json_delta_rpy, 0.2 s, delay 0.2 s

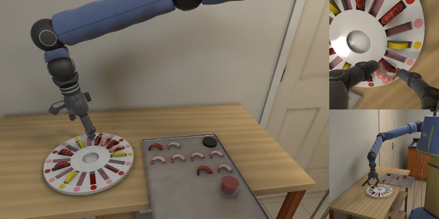R 881 -98 78, -10 -14 -99, 90 -43 -3, 82, tips 0 -23 177, 15 125 157, -15 38 179. Base. Camera 343 381 567, 37 -79 -49, -89 -45 3

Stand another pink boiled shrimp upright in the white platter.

{"arm": {"position": {"x": 9.5, "y": 1.9, "z": -4.2}, "rotation": {"roll": -1.4, "pitch": 1.0, "yaw": -1.4}, "grip": 0.44}, "base": {"forward": 0.0, "left": -0.1, "turn_left": 0.0}}
